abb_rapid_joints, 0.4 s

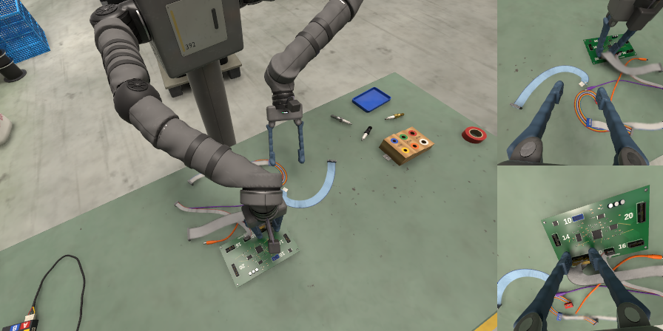R joints 90 10 -112 42 135 -89 -115, 704 -141 32, 0 3 -100, -18 -98 -3, 37. L joints 103 29 -118 116 -152 59 67, 577 17 103, 59 -31 -74, -47 -88 0, 70. Camera 898 -252 692, -51 22 -83, 51 85 -9
T_ROB_R: MoveAbsJ [90.2,10.4,-112.4,41.7,134.6,-88.8,-115.0], vmax, fine, tool0;
T_ROB_R: g_MoveTo 36.5;
T_ROB_L: MoveAbsJ [102.5,28.8,-117.9,116.1,-151.8,58.5,67.1], vmax, fine, tool0;
T_ROB_L: g_MoveTo 70.0;

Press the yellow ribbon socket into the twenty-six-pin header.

T_ROB_R: MoveAbsJ [88.9,9.0,-111.6,38.0,135.7,-90.4,-116.9], vmax, fine, tool0;
T_ROB_R: g_MoveTo 30.9;
T_ROB_L: MoveAbsJ [102.5,28.9,-117.9,116.0,-151.8,58.4,67.1], vmax, fine, tool0;
